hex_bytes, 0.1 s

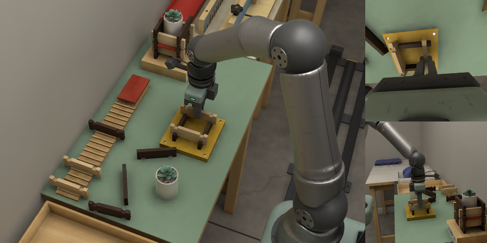R 70 1074 964, 0 100 0, 38 0 93, 8. Camera 1135, 2 76 65, 100 -2 0

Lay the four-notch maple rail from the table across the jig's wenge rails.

7FF7FF819800800800FF4
